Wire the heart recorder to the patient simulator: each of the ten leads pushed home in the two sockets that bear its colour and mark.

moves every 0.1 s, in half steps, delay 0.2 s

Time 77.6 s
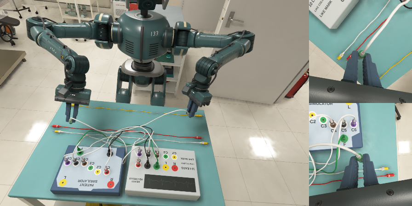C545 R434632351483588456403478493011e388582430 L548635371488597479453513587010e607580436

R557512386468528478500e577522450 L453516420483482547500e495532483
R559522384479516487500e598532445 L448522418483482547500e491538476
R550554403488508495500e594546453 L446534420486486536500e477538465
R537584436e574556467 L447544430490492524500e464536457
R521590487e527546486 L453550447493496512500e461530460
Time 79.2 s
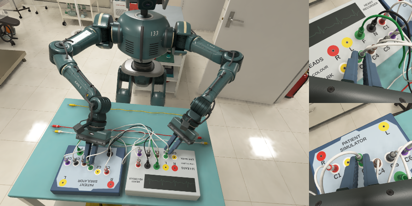C545 R454655324486575436403502524011e411598414 L526652337451576457433500574010e596597421

R501508502 L500508500
R500508500 L500508500
R500510500 L500510500
R500510500 L500510500
hold
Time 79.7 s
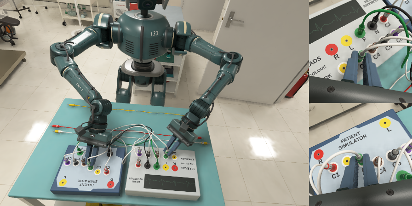C545 R454658324485575436403502524011e412599414 L525655337451576457433500574010e595598421

hold
hold
hold
R500516500504500499500 L500516500504500499500
R500528500506500498500 L500528500505500496500
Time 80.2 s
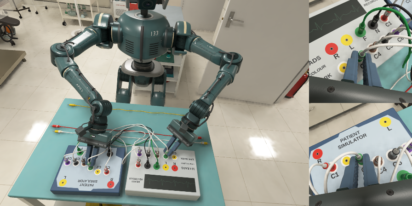C545 R454659324485575436403502524011e412600413 L526655338451575456433500574010e595598421

R500534500506500498500 L501536502
R501538502506500498500 L501540502505500496500
R501544502508500500500 L501546502
R502542501 L501548502508500493500
R501544502 L501544502
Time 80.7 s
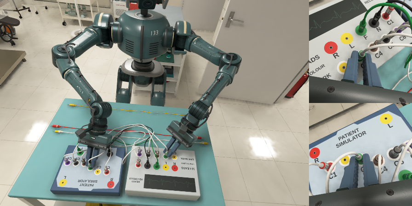C545 R454661324486575436403502524011e413602413 L525658337452576456433500574010e595600420

R501542502 L501542502
R501530502 L501530502507502496500
R501518502506498498500 L501516502506502498500
R501506502504500499500e498494501 L500506500504502499500
R500498500500500500500e500490500 L500498500502500499500
